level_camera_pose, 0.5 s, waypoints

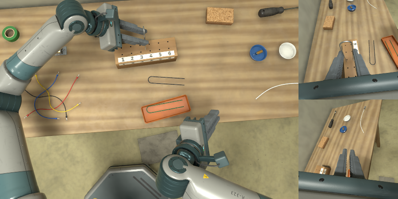R 190 695 51, 53 66 54, 22 50 -83, 9. L -19 776 325, 70 71 9, 13 -1 -99, 29. Camera 956, 0 99 14, 100 0 0
R547674263553566554522550417009 L495694331570571509513499401029

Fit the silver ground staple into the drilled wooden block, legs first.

R548674263553566554522551417010 L517697334570570510514500401000
